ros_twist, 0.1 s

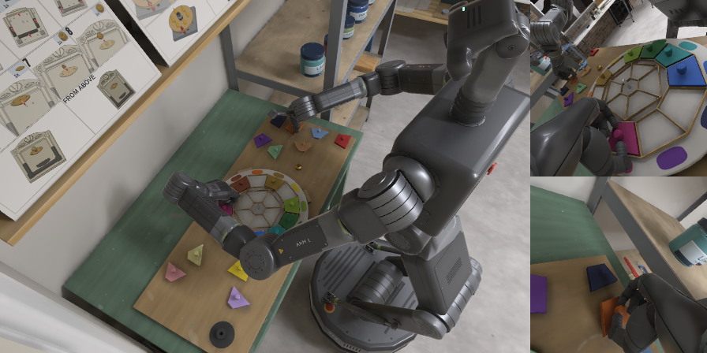R 516 -88 19, 0 0 -100, 74 -67 0, 2, tips 18 34 105, 19 58 107, 7 43 71, -10 41 63, -21 40 56. L 450 338 38, 0 0 -100, 23 97 0, 14, tips 17 -26 106, 17 -67 108, 7 -43 74, -10 -40 65, -21 -39 59. Base. Camera -90 641 1051, 42 -39 -82, -73 -68 -6

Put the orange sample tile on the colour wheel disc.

right_twist: {linear: {x: -0.013, y: 0.032, z: 0.088}, angular: {x: -0.01, y: 0.02, z: 0.27}}
right_gripper: {position: 0.000}
right_thumb: {thumb_x: 0.000, thumb_y: 0.000, thumb_z: 0.000}
right_index: {index_x: 0.000, index_y: 0.000, index_z: 0.000}
right_middle: {middle_x: 0.000, middle_y: 0.000, middle_z: 0.000}
right_ring: {ring_x: 0.000, ring_y: 0.000, ring_z: 0.000}
right_little: {little_x: 0.000, little_y: 0.000, little_z: 0.000}
left_twist: {linear: {x: -0.001, y: -0.002, z: 0.078}, angular: {x: 0.00, y: 0.00, z: 0.00}}
left_gripper: {position: 0.014}
left_thumb: {thumb_x: 0.000, thumb_y: 0.000, thumb_z: 0.000}
left_index: {index_x: 0.000, index_y: 0.000, index_z: 0.000}
left_middle: {middle_x: 0.000, middle_y: 0.000, middle_z: 0.000}
left_ring: {ring_x: 0.000, ring_y: 0.000, ring_z: 0.000}
left_little: {little_x: 0.000, little_y: 0.000, little_z: 0.000}
cmd_vel: {linear: {x: 0.000, y: 0.000}, angular: {z: 0.00}}
